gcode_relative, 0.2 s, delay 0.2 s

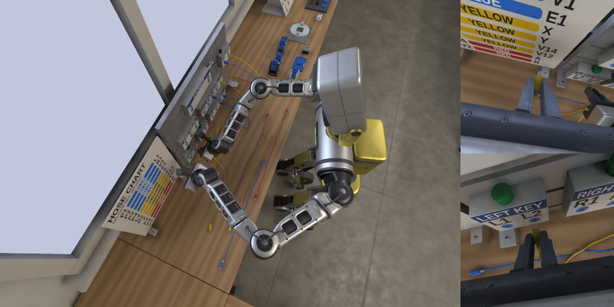R 611 -6 80, 62 -16 -77, -26 -97 0, 12. L 620 183 206, 62 -17 -77, -25 -97 0, 12. Base. Camera 329 456 1155, 11 -39 -91, -99 -14 -6

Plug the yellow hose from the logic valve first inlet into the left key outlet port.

T1 G91 G1 X0.0 Y0.0 Z0.0 A0.0 B0.0 C0.0 S0.0
T2 G91 G1 X0.1 Y-0.1 Z-0.4 A0.0 B0.0 C0.0 S0.5
